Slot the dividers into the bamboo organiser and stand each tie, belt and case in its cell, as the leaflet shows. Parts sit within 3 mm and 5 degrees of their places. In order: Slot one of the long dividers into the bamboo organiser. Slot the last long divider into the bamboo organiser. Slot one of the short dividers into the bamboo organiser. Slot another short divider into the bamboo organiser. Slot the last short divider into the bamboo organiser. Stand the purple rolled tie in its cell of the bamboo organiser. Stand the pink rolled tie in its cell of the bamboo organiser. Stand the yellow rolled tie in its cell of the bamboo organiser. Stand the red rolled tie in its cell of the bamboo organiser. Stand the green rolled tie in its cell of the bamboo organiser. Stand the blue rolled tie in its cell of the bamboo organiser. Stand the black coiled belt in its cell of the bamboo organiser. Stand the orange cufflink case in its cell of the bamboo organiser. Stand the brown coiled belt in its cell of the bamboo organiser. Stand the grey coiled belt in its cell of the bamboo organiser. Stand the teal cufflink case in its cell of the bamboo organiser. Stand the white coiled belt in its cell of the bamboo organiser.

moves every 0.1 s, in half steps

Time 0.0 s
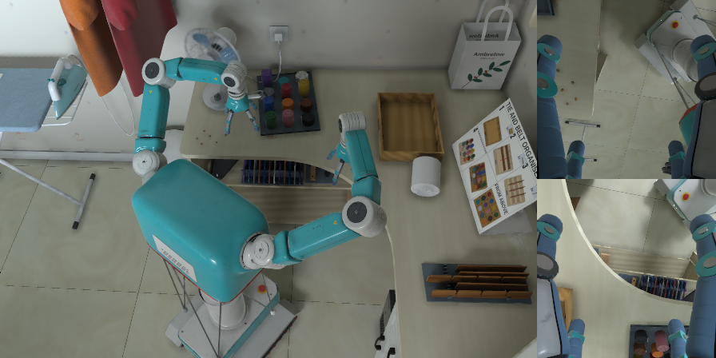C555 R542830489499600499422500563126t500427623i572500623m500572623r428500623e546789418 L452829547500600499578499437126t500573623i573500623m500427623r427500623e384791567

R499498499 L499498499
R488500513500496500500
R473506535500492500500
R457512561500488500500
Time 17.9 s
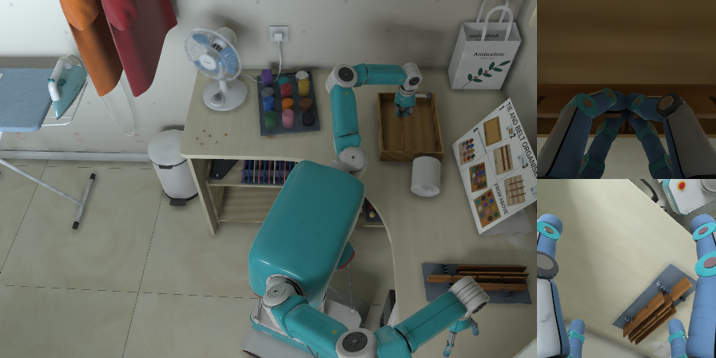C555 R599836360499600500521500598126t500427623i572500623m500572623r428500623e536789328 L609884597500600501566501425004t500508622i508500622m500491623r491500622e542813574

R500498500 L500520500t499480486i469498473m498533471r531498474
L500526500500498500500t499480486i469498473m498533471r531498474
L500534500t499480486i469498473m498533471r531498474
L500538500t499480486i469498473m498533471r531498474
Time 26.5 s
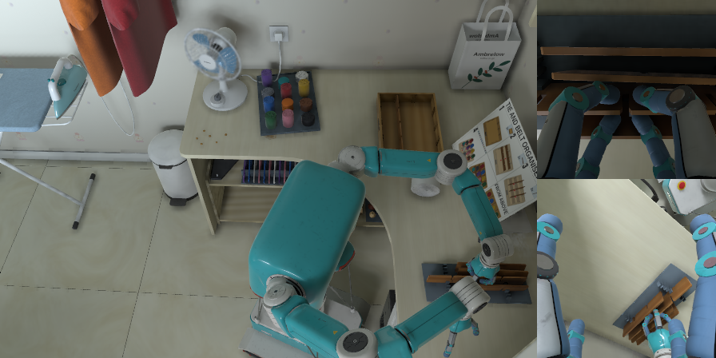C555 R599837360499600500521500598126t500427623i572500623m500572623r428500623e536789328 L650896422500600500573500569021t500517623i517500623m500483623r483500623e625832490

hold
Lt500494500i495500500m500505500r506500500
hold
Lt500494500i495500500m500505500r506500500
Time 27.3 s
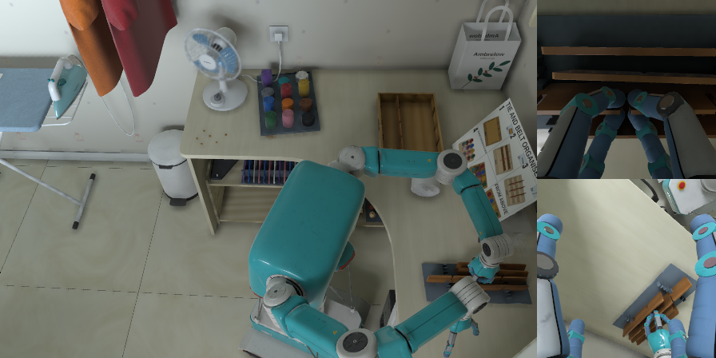C555 R599837360499600500521500598126t500427623i572500623m500572623r428500623e536789328 L650896422500600500573500569010t500511624i511500624m500489624r488500625e625832490

Lt500479487i475500481m500526481r528500480
Lt500474482i468500471m500534471r536500470
Lr534500471
L497486500t500477483i469500473m500532473
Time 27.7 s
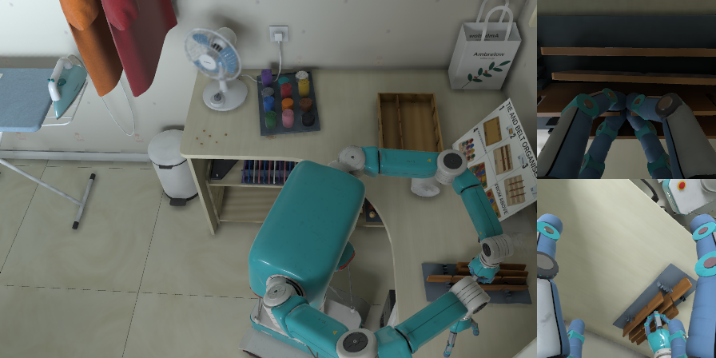C555 R599837360499600500521500598126t500427623i572500623m500572623r428500623e536789328 L650896422500600500573500569004t500508622i508500623m500491623r491500623e625832490

L497464500
L499446501
L499440501
L499432507
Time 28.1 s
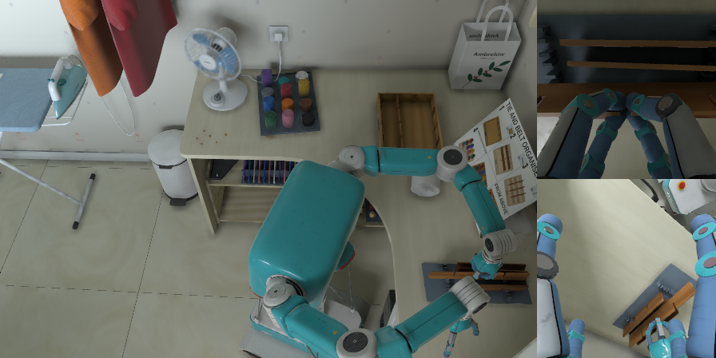C555 R599837360499600500521500598126t500427623i572500623m500572623r428500623e536789328 L650887422500600500573500569004t500508622i508500623m500491623r491500623e624827490

L499418516500502500500
L497414535500510500500
L494424562500518500500e495458561
L493442587500522500500e493466584
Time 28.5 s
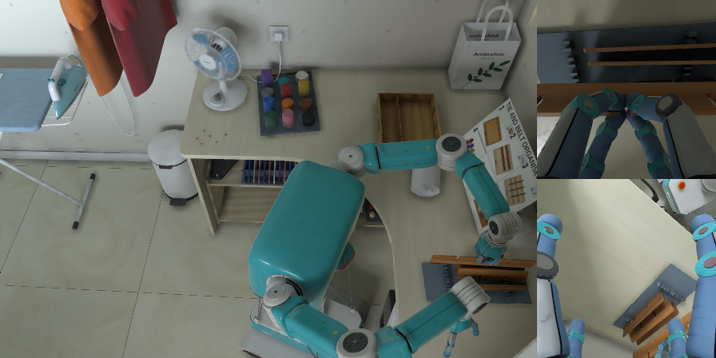C555 R599837360499600500521500598126t500427623i572500623m500572623r428500623e536789328 L650870430500600500577500563004t500508622i508500623m500491623r491500623e624819498

L492464602500526500500e489478597
L492482608501528501500
L492492608501528501500
L492496608500528500500
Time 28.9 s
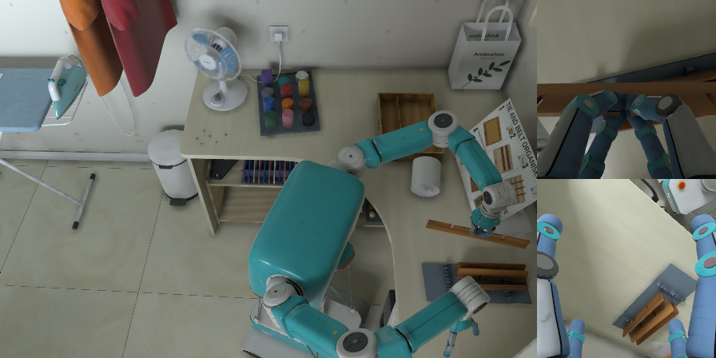C555 R599837360499600500521500598126t500427623i572500623m500572623r428500623e536789328 L648866452500600500588500547004t500508622i508500623m500491623r491500623e620816519

L491498609500528500500
L491498609500530500500
L492498608501530501500
L491498609501528501500
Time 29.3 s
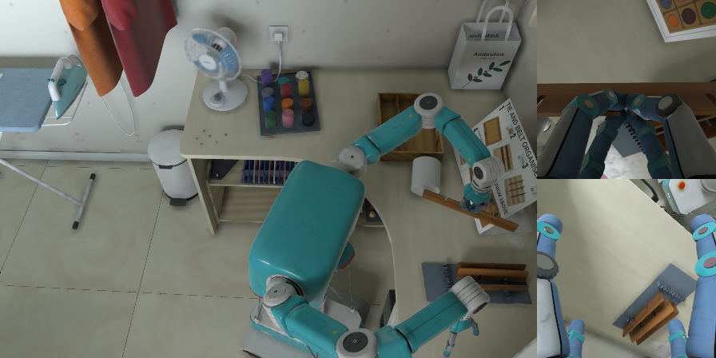C555 R599837360499600500521500598126t500427623i572500623m500572623r428500623e536789328 L647866476500600500596500526004t500508622i508500623m500491623r491500623e611816539

L491496609500528500500
L492496608500530500500
L492498608501530501500
L492498608501528501500
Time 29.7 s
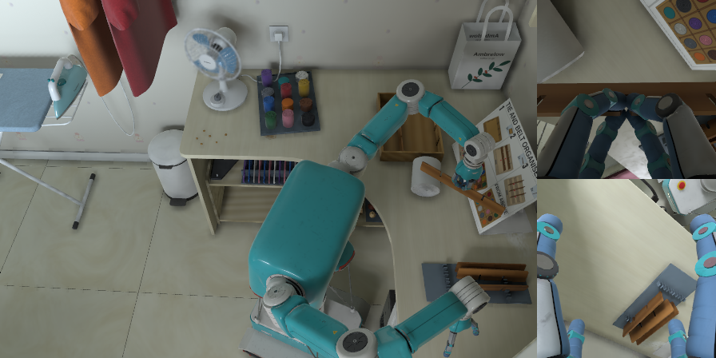C555 R599836360499600500521500598126t500427623i572500623m500572623r428500623e536789328 L645866496500600500600500508004t500508622i508500623m500491623r491500623e598815555

L492496608500528500500
L492496608500530500500
L492498608500530500500m499532473r533500472
L492498608501530501500m499532473
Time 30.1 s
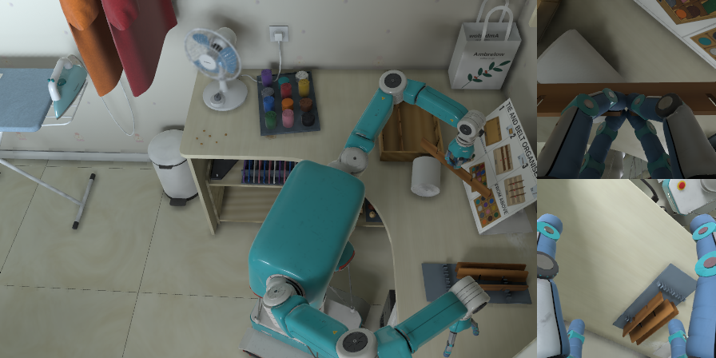C555 R599837360499600500521500598126t500427623i572500623m500572623r428500623e536789328 L644866522500600499599500484004t500508622i508500623m500491623r491500623e584812564

L491498609503530500500m499532473
L492496608500530500500m499532473
L492496608500528500500t499478484m499532473
L494498609500528500500m499532473e462500514
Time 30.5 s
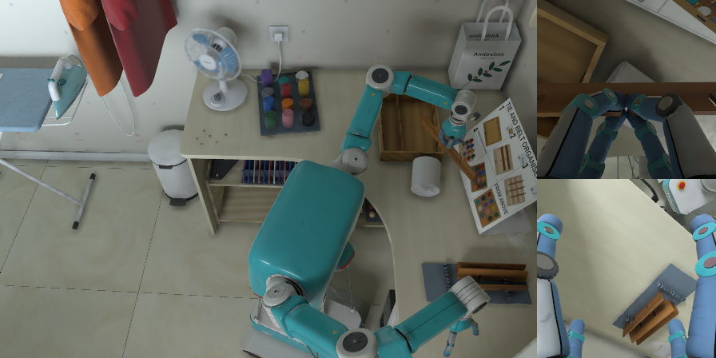C555 R599836360499600500521500598126t500427623i572500623m500572623r428500623e536789328 L642866545500600500593500464004t500508622i508500623m500491623r491500623e573810568

L494498609500530500500i469500472m499532472
L492498608500530500500m499532472
L491498609501530501500m499532472
L492498608500530500500t499478484m498532473
